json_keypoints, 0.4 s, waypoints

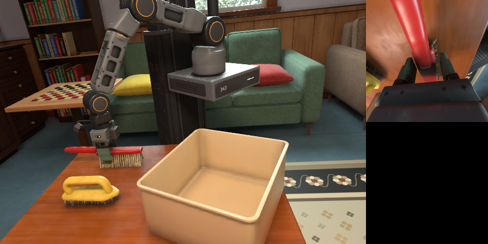R 39 -498 48, 0 0 -100, -71 71 0, 54. Camera 847 -780 477, -73 56 -39, 64 76 -10
{"arm": {"points": [38.8, -498.9, 167.9, 65.2, -524.6, 47.8, 12.9, -472.3, 47.9]}}

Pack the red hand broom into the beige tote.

{"arm": {"points": [38.9, -498.9, 167.7, 46.3, -505.6, 47.7, 31.9, -491.3, 47.8]}}
